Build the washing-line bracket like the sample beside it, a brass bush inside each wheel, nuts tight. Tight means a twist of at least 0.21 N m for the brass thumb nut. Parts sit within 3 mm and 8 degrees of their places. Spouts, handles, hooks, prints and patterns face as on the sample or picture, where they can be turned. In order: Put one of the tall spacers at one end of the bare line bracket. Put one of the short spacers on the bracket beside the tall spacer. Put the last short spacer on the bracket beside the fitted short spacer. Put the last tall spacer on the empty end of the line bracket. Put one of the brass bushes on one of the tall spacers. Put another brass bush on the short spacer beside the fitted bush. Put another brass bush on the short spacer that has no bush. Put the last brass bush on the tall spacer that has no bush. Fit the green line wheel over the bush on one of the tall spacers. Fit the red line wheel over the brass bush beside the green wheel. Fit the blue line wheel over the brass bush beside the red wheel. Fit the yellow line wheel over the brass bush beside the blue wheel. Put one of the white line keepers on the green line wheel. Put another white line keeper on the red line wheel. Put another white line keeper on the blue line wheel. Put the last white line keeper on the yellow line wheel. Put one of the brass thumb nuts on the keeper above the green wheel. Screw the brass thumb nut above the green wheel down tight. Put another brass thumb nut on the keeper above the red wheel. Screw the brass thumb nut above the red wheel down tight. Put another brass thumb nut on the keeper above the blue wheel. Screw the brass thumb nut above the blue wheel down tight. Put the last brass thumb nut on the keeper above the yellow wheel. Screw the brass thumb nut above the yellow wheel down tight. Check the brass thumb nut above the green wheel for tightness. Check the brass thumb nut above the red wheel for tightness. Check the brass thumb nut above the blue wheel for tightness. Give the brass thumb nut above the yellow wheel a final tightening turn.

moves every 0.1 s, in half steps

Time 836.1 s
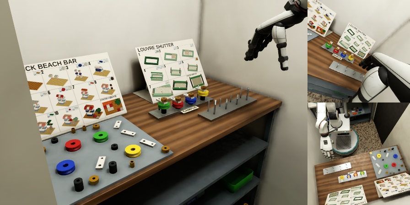C524 R611557476500600499454501589136t521485675i530648677m506649678r482650673l460647646e675477357

hold
B501503500
B503511500
R498500499 B505521500
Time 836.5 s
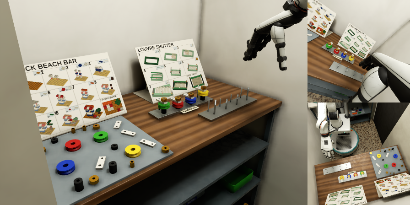C524 R609557475500600499454501589136t521485675i530648677m506649678r482650673l460647646e673477356

R496500498 B508532500
B511542501
B513549501
B514555500
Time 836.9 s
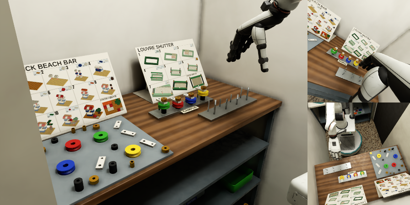C524 R589557471500600499454501589136t521484675i530648677m506649678r482650673l460647646e656477353

B515559500
B516562501
B516563501
B516562501
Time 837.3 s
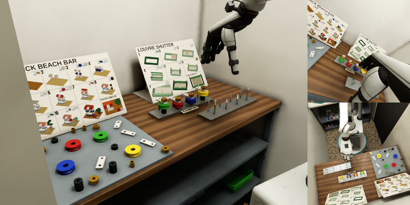C524 R561557464500600499454501589136t521484675i530648677m506649678r482650673l460647646e628477346

B516560500
B515556500
B512549501
B510542501
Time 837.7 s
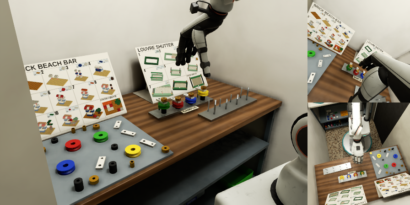C524 R537557459501600499454501589136t521484675i530648677m506649678r482650673l460647646e604477341

B508532500
B506523500
B503511500
hold
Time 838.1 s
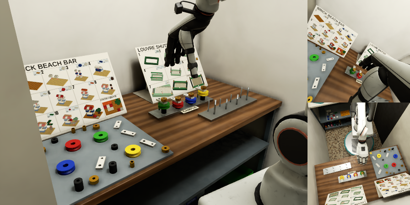C524 R528557457501600499454501589136t521484675i530648677m506649678r482650673l460647646e593477338

hold
hold
hold
R500500500
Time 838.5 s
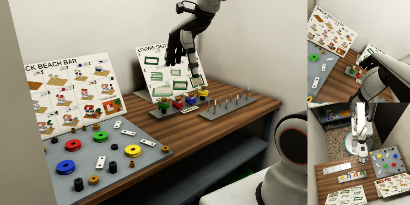C524 R529557457500600499454501589136t521484675i530648677m506649678r482650673l460647646e593477338

R502510501e500510500
R503526499e500528500
R503542499e500540500
R500544500e500542500
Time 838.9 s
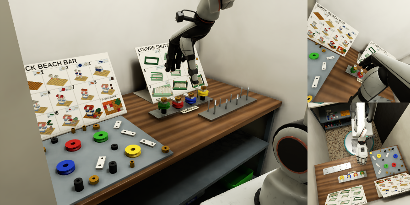C524 R529564457500600499454501589136t521484675i530648677m506649678r482650673l460647646e593482339

R500542500e500542500
R501532498e501540498
R503516499e501524498
hold
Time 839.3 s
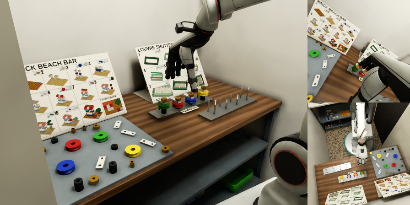C524 R529570457500600499454501589136t521484675i530648677m506649678r482650673l460647646e593490338

hold
R500500500
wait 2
Ri499500500m500495500
Ri496500500m500466495r500478502l501493503
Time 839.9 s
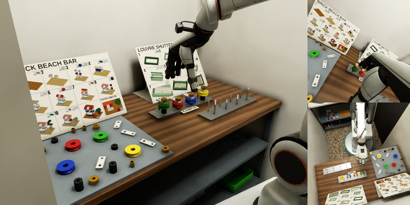C524 R529570457500600499454501589136t521485675i530648677m506648678r482650673l460647646e593489339

Ri494500500m501428470r500439488l503462509
Ri493500499m502428443r503413448l509419487
Rm503456440r504436425l509419447
Rm502484465r502473443l505454435
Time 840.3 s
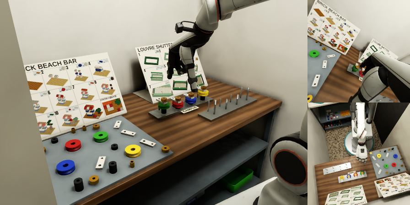C524 R529570457500600499454501589100t521484675i522644678m508566623r485559622l468563631e593489338

Rm501496488r501497477l501491459
Rm500498493l501501487
Rt500501500i499500500r501501494l501502493
R491502490500498500500t500507501i500495500l501501495
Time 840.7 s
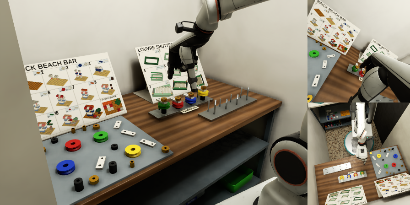C524 R529570457500600499454501589096t522485675i521643678m508562607r486556598l470554588e593489338

R479508478500496500500t500512501i500490500r500501496
R468512464500494500500t500515501i500489500
R457516453500494500500t500513500i500489499
R452518451500492500500t500513500i500489500
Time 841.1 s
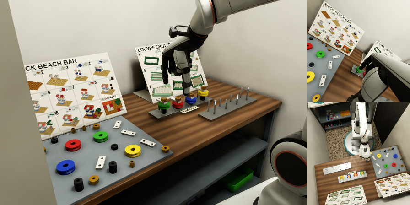C524 R522572450501600499450501587073t522501677i521629678m508562606r486557594l470555585e596490337

R450520450499492502500t500513500i500488500
R452518451499492502500t500513500i500487499
R452518449497492501500t500511500i500488494
R452518449497492501500t500509496i501488486
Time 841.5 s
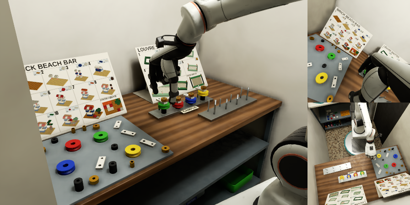C524 R511577439501600500445501584049t522517677i521612676m508562606r486557594l470555585e599490338

R452520449499492502500t500509490i502488481
R452520451499492502500t501510483i502490486
R452518451497492501500i501497493
R453520452497492501500t500504490i500498498
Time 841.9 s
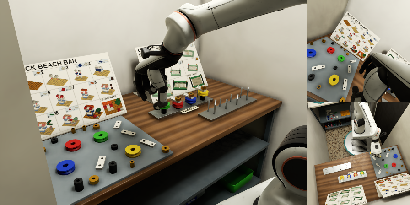C524 R501581428502600499440501580029t523530661i524599657m508562606r486557594l470555585e600490341

R453520452499492502500t501504494
R453520452499492502500
R452520451497492501500t501503498
R452520449497492501500t499499502i500498500m500500499l500500499
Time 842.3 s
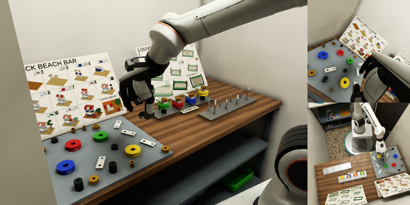C524 R490586417502600499436502577025t524534655i524598656m508562606r486557594l470555585e599489345

R454520450499492502500t499501501i500496499m500500497r500501497l500501498
R455522452499492502500t500502499i500500501m501500500r499500500l500501500
R453522452497492501500t501502498i500501500m500500501r500500501l500500501
R452522451497492501500
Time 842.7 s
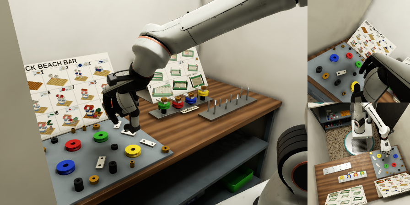C524 R479591406502600499431502573023t523535655i524597657m509562605r486557594l470556584e594488350

R455522452499492502500
R455522452498492504500
R455524452498492504500
R455526452497492501500
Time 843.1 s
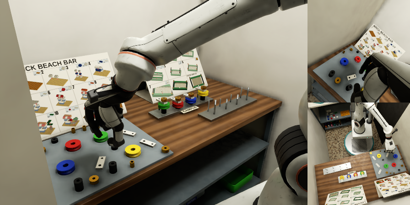C524 R469596395502600499427502569023t524535654i524598656m509562605r486557594l469556585e586488353

R454526454497492501500
R454526454499492502500
R457528453499492502500
R460532457499494502500
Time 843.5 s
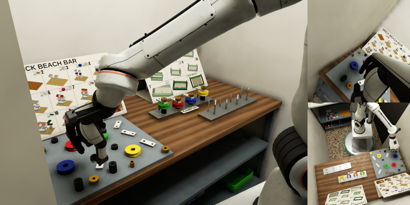C524 R458603385502600499423502564023t524535654i524598656m509562605r486557594l469556585e576489354

R463536460499494502500
R471538470
R484534482499498502500
R495522491
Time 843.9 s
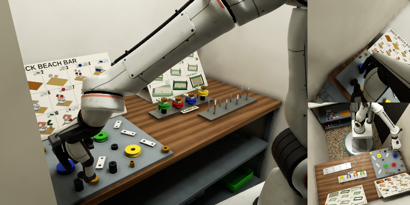C524 R452611378502600499421502562023t524535654i524598656m509562605r486557594l469556585e567490354

R501508498
hold
hold
hold
hold
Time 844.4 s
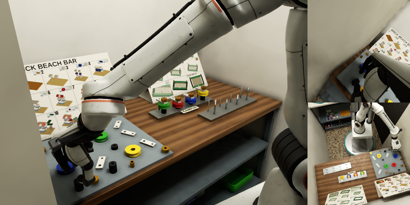C524 R452612378502600499421502562023t524535654i524598656m509562605r486557594l469556585e566490354

R502496501
R504496502
hold
hold
hold
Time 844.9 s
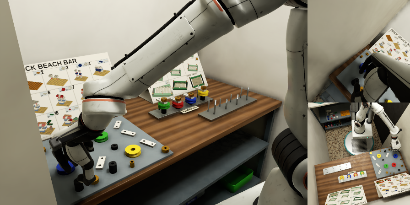C524 R452612378502600499421502562023t524535654i524598656m509562605r486557594l469556585e567490354

R503506503
R504514506
R506520507
R507522505
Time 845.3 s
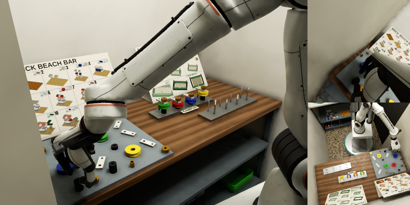C524 R452615379502600499421502562023t524535654i524598656m509562605r486557594l469556585e565491355

R505524504
R502524501
R502520501
R502514501
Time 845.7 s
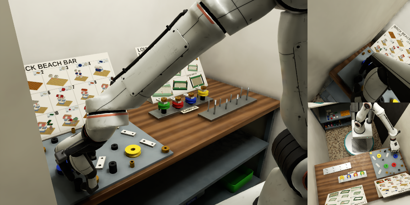C524 R452620379502600499421502562023t524535654i524598656m509562605r486557594l469556585e562491355

R502506501
hold
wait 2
R502500501
R502502501
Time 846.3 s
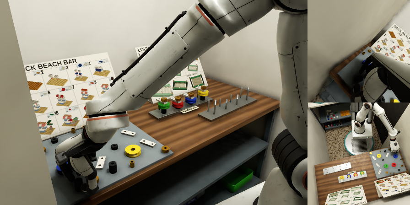C524 R452621379502600499421502562023t524535654i524598656m509562605r486557594l469556585e561492355

R502504501
R502504501
R502504501
R502502501
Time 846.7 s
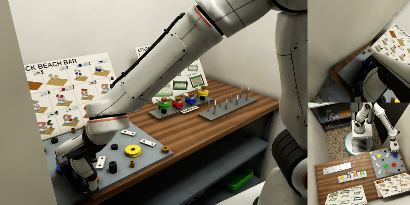C524 R452622380502600499421502562023t524535654i524598656m509562605r486557594l469556585e561492355

R503502499
R503504499
R500504500
R500504500
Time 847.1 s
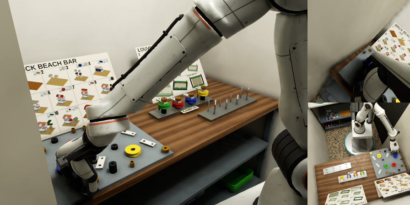C524 R452623379502600499421502562023t524535654i524598656m509562605r486557594l469556585e560492355

R502502501
R503504499
R502504501
R502498501
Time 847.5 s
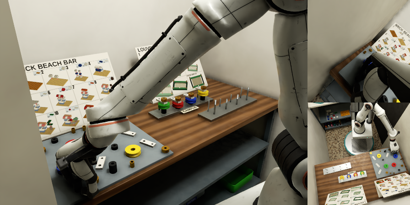C524 R452624380501600499421502562023t524535654i524597656m509562605r486557594l469556585e559492356

hold
hold
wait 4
R503500499
R504502500i500501500
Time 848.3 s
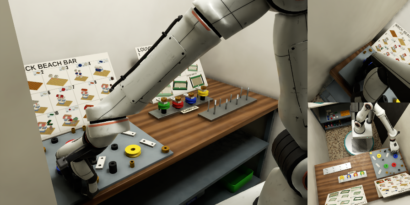C524 R452624379502600499421502562023t524535654i524598656m509562605r486557594l469556585e560492355

R504504502i499501501
R502498501
hold
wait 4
R503496499
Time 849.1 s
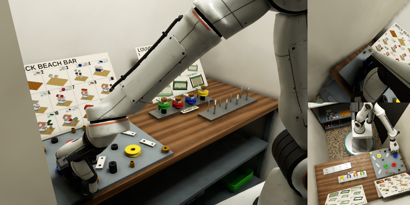C524 R452624379502600499421502562023t524535654i524598657m509562605r486557594l469556585e560492355

R502492496
R501490494
R501492494i500500499
hold
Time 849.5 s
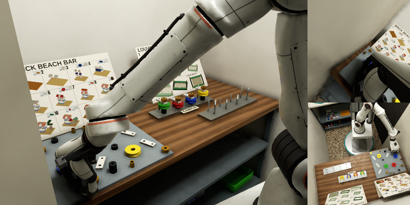C524 R452622378502600499421502562024t524535654i523599657m509562605r486557594l469556585e561492355

hold
R500498500t500503500i500497500
Rt501505500i501495500
hold
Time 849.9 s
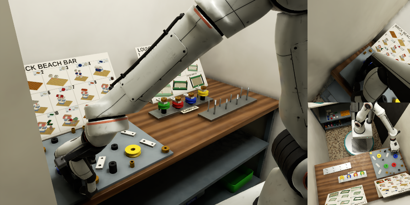C524 R452622378502600499421502562018t524539654i524595656m509562605r486557594l469556585e560492355

Rt500503500i500495500
Ri500495500
Rt500502500i500495500
Rt500502500i501495500
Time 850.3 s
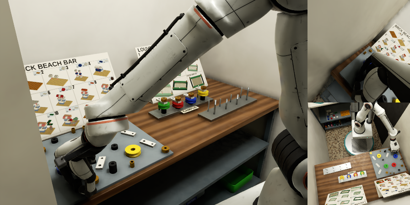C524 R452622378502600499421502562013t524541654i525590657m509561605r486557594l469556585e560492355

Rt500503500i501495500
Rt500503500i501495500
Rt500503500i500495500
Rt500503500i500495500
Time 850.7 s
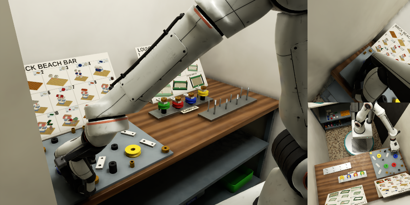C524 R452622378502600499421502562008t524544655i525585657m509561605r486557594l469556585e560492355

Rt500500499i500499499
Rt500502499i500497498m500500498r500500497l501500498
Rt501505498i501495497m500500495r500500496l501501496
Rt501506498i501494497r500500496
